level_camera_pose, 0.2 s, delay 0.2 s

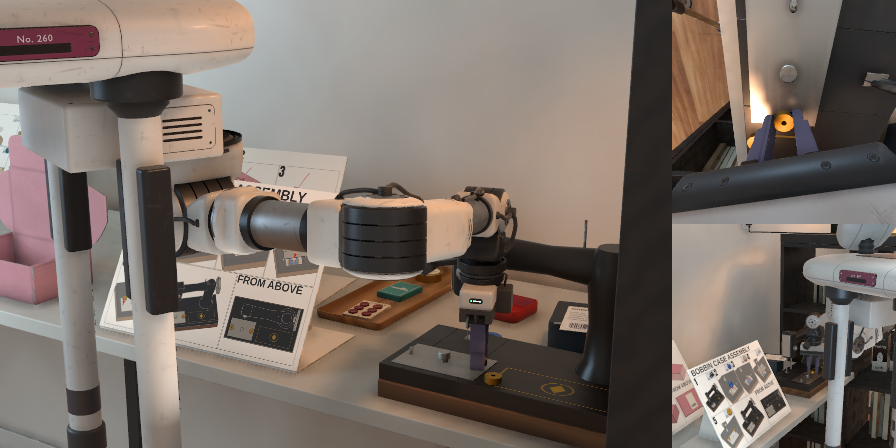R 208 580 1417, 0 100 0, 26 0 97, 23. Base. Camera 1505, 0 26 97, 100 0 0
R552645604500600500526500597023 B500500500

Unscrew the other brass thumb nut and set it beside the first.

R552644604500600500527500596038
